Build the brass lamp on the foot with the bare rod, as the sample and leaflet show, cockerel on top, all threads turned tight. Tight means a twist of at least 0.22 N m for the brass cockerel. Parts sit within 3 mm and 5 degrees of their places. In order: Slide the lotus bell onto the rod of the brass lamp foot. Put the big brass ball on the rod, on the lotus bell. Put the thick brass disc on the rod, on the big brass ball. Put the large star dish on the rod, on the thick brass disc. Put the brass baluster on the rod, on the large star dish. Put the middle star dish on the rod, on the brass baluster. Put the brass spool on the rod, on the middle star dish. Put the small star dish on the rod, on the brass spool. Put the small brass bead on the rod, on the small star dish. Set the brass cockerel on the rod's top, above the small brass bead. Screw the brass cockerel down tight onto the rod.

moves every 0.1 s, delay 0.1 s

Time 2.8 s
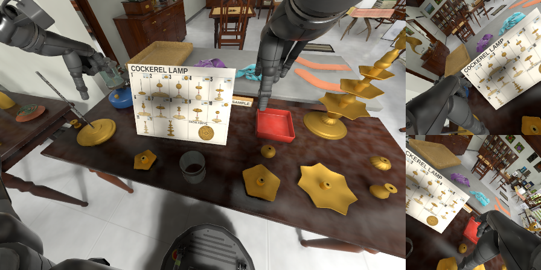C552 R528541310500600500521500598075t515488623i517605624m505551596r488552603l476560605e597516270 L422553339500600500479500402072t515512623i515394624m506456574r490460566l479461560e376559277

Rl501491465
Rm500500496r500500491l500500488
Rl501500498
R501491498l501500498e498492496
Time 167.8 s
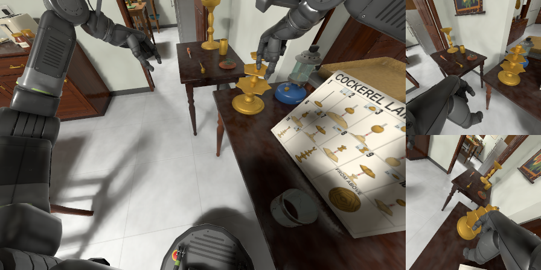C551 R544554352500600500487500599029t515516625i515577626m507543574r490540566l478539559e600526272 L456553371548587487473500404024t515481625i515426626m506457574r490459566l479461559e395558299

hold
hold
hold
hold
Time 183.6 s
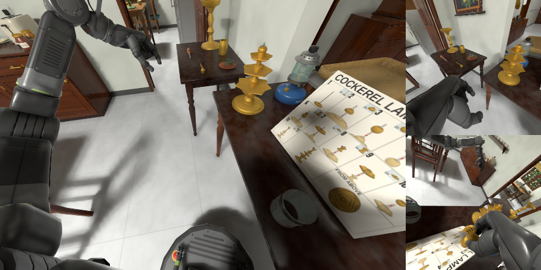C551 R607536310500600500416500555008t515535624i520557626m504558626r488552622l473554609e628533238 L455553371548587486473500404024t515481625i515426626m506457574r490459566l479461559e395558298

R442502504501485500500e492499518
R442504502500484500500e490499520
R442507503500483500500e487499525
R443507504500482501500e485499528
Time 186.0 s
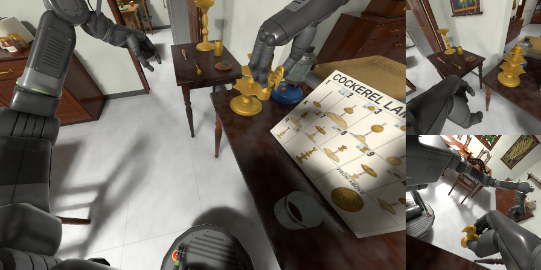C551 R534541316500600500401500489008t515535624i520557626m504558626r488552622l473554609e602529272 L456553371548587487473500404024t515481625i515426626m506457574r490459566l479461559e395558301

B527543457
B531548451
B534552447
B536557443
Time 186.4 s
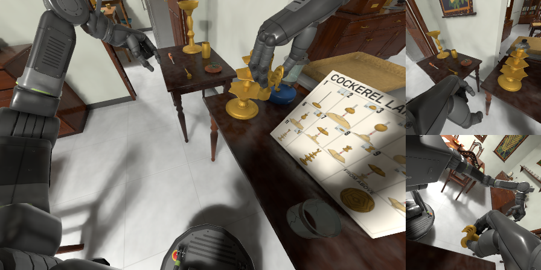C551 R534541316500600500401500489008t515535624i520557626m504558626r488552622l473554609e603528271 L456553371548587487473500404024t515481625i515426626m506457574r490459566l479461559e395558299

B538559441
B540561438
B542563436
Rt499517494i500488495 B541564436
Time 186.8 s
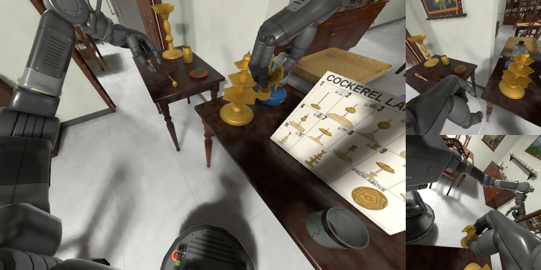C551 R534541316500600500401500489008t515535624i520557626m504558626r488552622l473554609e603528271 L456553371548587487473500404024t515481625i515426626m506457574r490459566l479461559e396558299

B542564436
B542563436
B540561438
B538559440
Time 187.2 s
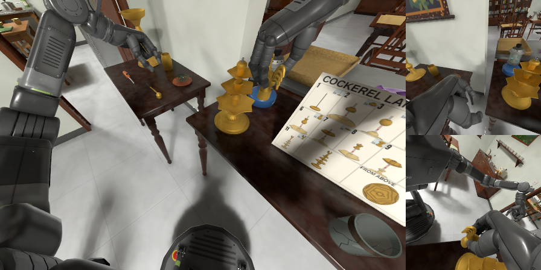C551 R534541316500600500401500489008t514534624i521556625m504558626r488552622l473554609e604528271 L456554371548587486473500404024t515481625i515426626m506457574r490459566l479461559e396558298

B537557442
B535554446
B531549451
B528544456
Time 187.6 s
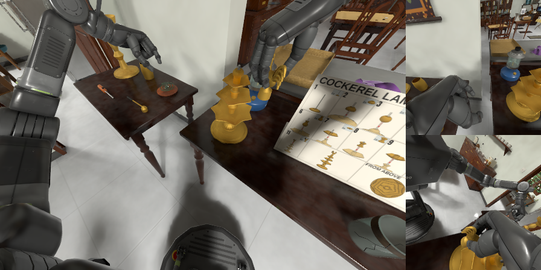C551 R534541315500600500401500489008t514534624i521556625m504558626r488552622l473554609e604528270 L456554371548587486473500404024t515481625i515426626m506457574r490459566l479461559e396558298

B525540460
B521534466
B517528472
Rt501518494i499490496 B513521479
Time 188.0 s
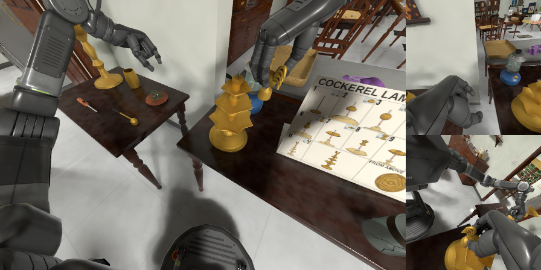C552 R534541315500600500401500489008t514534624i521556625m504558626r488552622l473554609e604528270 L456554371548587486473500404024t515481625i515426626m506457574r490459566l479461559e396558298

B509515486
B504508493
hold
hold
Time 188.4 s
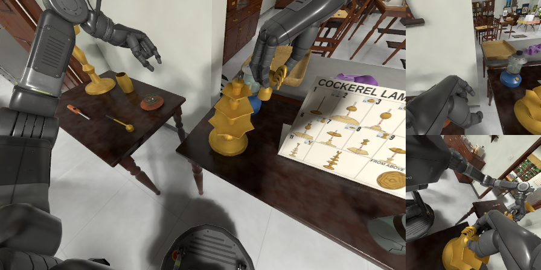C552 R534541315500600500401500489008t514534624i520556625m504558626r488552622l473554609e604528270 L456554370548587486473500404024t515481625i515426626m506457574r490459566l479461559e396558297

hold
hold
hold
hold
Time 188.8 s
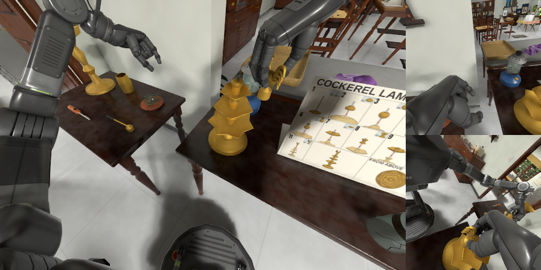C551 R534541316500600500401500489008t514534624i520556625m504558626r488552622l473554609e603528271 L456553371548587487473500404024t515481625i515426626m506457574r490459566l479461559e395558298

hold
hold
hold
hold
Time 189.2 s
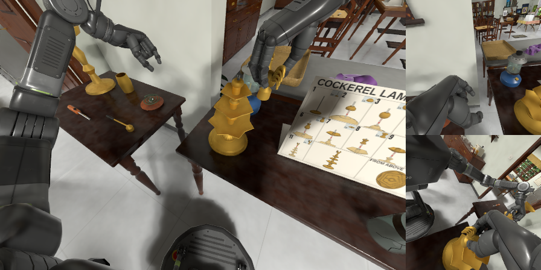C551 R534541315500600500401500489008t514534624i520556625m504558626r488552622l473554609e603528271 L456554371548587486473500404024t515481625i515426626m506457574r490459566l479461559e395558298

R497492505
R493486513
R488481522
R485479528
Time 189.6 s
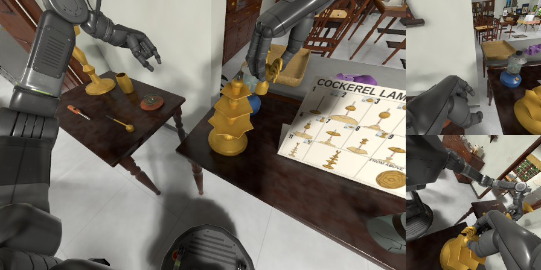C551 R532538319500600500401500489008t514534624i520556625m504558626r488552622l473554609e600527272 L456554371548587486473500404024t515481625i515426626m506457574r490459566l479461559e395558298

R482477534
R481477536500499500500
R483480533t502518494
R485484529
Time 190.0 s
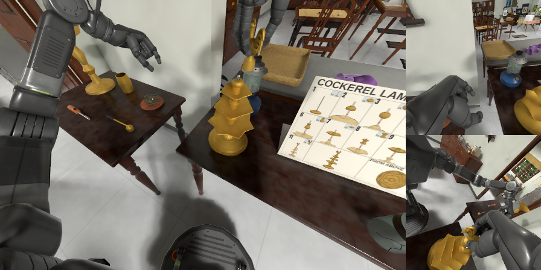C551 R525530333499600499401499488008t514534624i520556625m504558626r488552622l473554609e583521279 L456554371548587486473500404024t515481625i515426626m506457574r490459566l479461559e395558298

R489492522
R491500515
R496502508
hold
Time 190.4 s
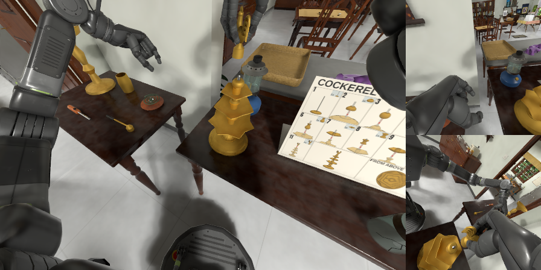C551 R521528342499600499401499488008t515534624i520557625m504558626r488552622l473554609e562516283 L456554371548587486473500404024t515481625i515426626m506457574r490459566l479461559e396558298

hold
R502499497501500499500
R501499497
hold
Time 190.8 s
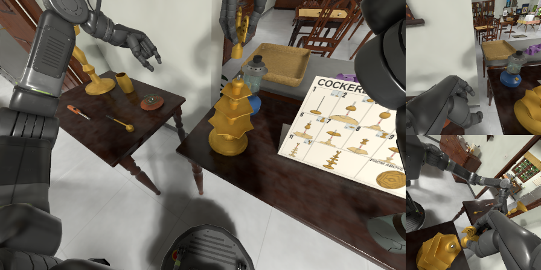C551 R521529342500600500401500488008t515534624i520557625m504557626r488552622l473554609e558516283 L456553371548587486473500404024t515481625i515426626m506457574r490459566l479461559e396558298

hold
hold
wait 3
R505508494
R509517490
